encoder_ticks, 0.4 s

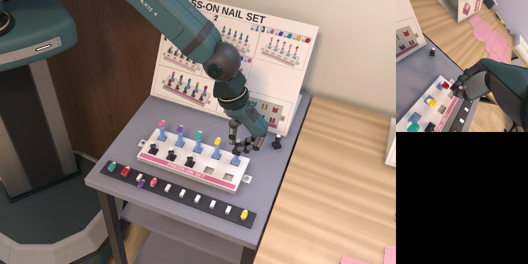R joints -37 57 70 32 0, 582 413 100, -22 -16 -96, 77 58 -27, 8, tips 16 32 125, 24 55 126, 7 55 126. Torso joints 650. Base. Camera 1100 -26 828, -59 37 -72, 51 86 2
1626,2695,2843,2410,2050,8,16,32,125,24,55,126,7,55,126,650,0,0,2048

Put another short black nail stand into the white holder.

1651,2678,2963,2362,2015,0,16,37,124,23,53,125,7,52,125,650,0,0,2048
